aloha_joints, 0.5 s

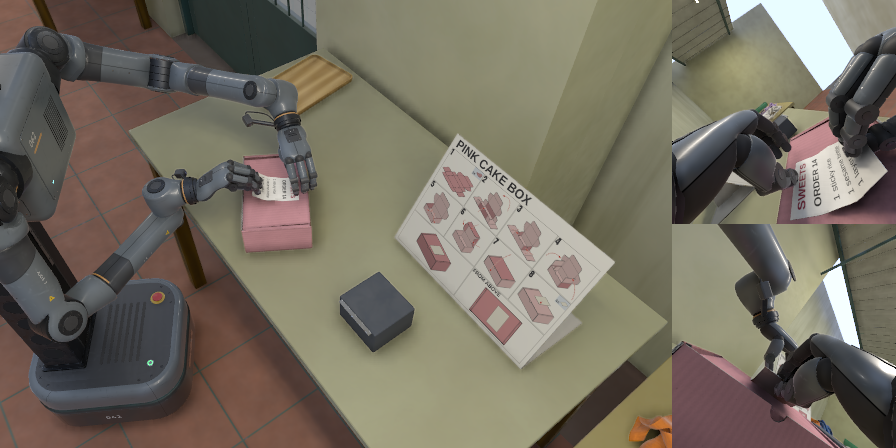R joints 6 20 -51 105 -79 -53 91, 539 0 109, 87 3 -50, 50 3 87, 0, tips 17 42 123, 24 55 124, 6 54 124, -13 51 120. L joints 48 33 -35 87 91 -55 -41, 638 -20 113, 10 -41 -91, -21 88 -42, 26, tips 17 -26 124, 25 -68 124, 6 -68 124, -14 -68 121. Torso joints 580. Base. Camera 637 -958 1107, 6 63 -77, 99 -10 0
[0.830, 0.574, -0.611, 1.510, 1.592, -0.966, -0.715, 0.27, 0.017, -0.026, 0.124, 0.025, -0.068, 0.124, 0.006, -0.068, 0.124, -0.014, -0.068, 0.121, 0.113, 0.353, -0.894, 1.832, -1.384, -0.917, 1.595, 0.00, 0.017, 0.042, 0.123, 0.024, 0.055, 0.124, 0.006, 0.054, 0.124, -0.013, 0.051, 0.120, 0.580, 0.000, 0.000, 0.000]

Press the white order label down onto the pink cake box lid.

[0.822, 0.572, -0.610, 1.508, 1.592, -0.963, -0.726, 0.27, 0.017, -0.026, 0.124, 0.025, -0.068, 0.124, 0.006, -0.068, 0.124, -0.014, -0.068, 0.120, 0.112, 0.354, -0.893, 1.833, -1.384, -0.917, 1.595, 0.00, 0.018, 0.049, 0.121, 0.024, 0.050, 0.122, 0.006, 0.049, 0.122, -0.013, 0.051, 0.120, 0.580, 0.000, 0.000, 0.000]
